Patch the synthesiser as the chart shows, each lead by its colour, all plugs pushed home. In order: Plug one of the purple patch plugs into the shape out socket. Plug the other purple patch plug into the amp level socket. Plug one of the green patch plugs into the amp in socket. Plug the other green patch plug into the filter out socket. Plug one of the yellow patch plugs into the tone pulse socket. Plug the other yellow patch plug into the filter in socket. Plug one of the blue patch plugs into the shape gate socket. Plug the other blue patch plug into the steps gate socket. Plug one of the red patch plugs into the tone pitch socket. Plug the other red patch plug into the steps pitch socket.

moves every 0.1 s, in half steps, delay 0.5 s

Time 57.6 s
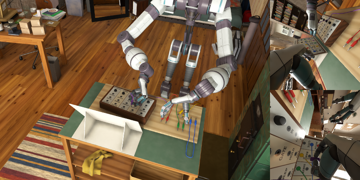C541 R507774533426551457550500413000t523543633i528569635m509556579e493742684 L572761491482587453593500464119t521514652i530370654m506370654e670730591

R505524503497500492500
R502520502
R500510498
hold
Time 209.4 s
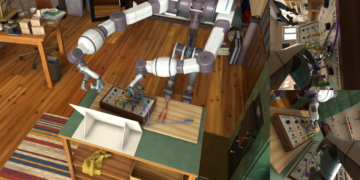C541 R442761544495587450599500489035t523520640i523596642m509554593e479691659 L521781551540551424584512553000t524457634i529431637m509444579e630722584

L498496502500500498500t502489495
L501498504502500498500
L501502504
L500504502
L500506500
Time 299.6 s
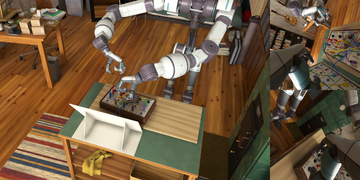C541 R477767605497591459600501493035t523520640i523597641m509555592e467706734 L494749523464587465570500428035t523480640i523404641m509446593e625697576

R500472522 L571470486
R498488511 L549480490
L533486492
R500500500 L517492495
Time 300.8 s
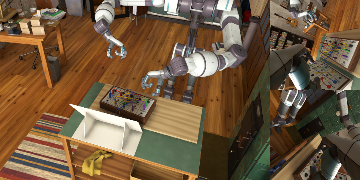C541 R478746621497591459600500493035t523520639i523597641m509555592e465684750 L531732515464587465570500428035t523480640i523404641m509446593e664696564

hold
hold
hold
hold
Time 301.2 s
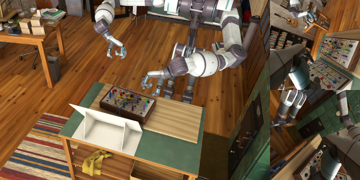C541 R478746621497591459600500493035t523520639i523597641m509555592e465684750 L531732515464587465570500428035t523480640i523404641m509446593e664696564

hold
hold
hold
hold
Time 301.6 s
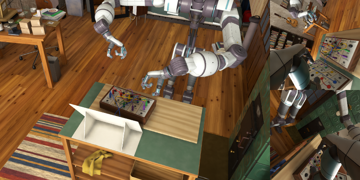C541 R478746621497591459600500493035t523520639i523597641m509555592e465684750 L531732515464587465570500428035t523480640i523404641m509446593e664696564

done
